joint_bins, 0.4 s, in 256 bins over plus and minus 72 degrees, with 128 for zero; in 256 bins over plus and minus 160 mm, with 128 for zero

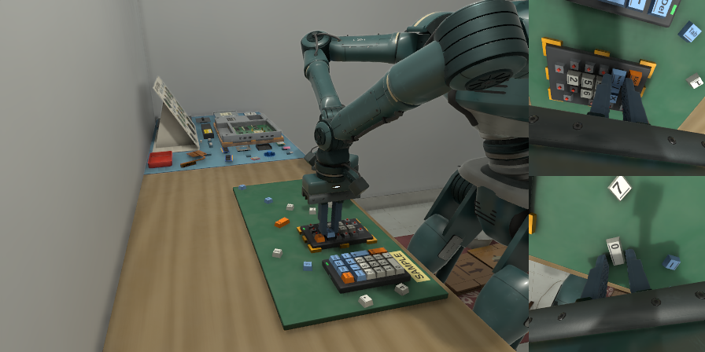R joints 94 39 -125 120 -102 63 44, 339 -163 35, -4 -3 -100, 62 -79 0, 25. L joints 98 10 -124 93 -81 54 167, 428 12 53, 0 -5 -100, 100 -1 0, 16. Torso joints 395. Base. Camera 709 652 447, -20 -91 -37, -97 23 -3

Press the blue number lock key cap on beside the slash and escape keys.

127 128 128 127 127 127 128 57 127 128 128 128 128 128 128 25 128 128 128 128
